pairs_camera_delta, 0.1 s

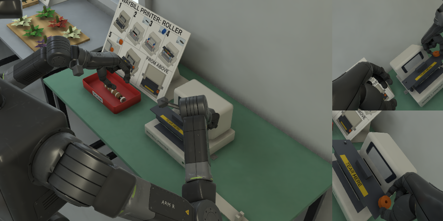R 104 74 1314, 0 75 66, 41 -61 68, 10, tips 14 29 124, 15 65 125, 7 43 68, -10 40 61, -21 40 55. L -149 -90 1323, 34 66 67, -84 53 -9, 30, tips 14 -24 124, 24 -69 125, 6 -69 125, -10 -40 66, -22 -39 60. Base. Camera 1052, -1 -75 -66

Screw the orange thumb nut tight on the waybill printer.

R: position x=+1 y=-1 z=+0 rotation rx=+0.1 ry=+23.5 rz=+20.3 grip=-10 thumb thumb_x=+4 thumb_y=+18 thumb_z=-6 index index_x=+3 index_y=-18 index_z=-5 middle middle_x=+0 middle_y=+0 middle_z=-3 ring ring_x=+0 ring_y=+0 ring_z=-3 little little_x=+0 little_y=+0 little_z=-1 | L: position x=+0 y=+0 z=+0 thumb thumb_x=+0 thumb_y=+0 thumb_z=+0 index index_x=+0 index_y=+0 index_z=+0 middle middle_x=+0 middle_y=+0 middle_z=+0 little little_x=+0 little_y=+0 little_z=+0 | base forward=+0 left=+0 turn_left=+0.0
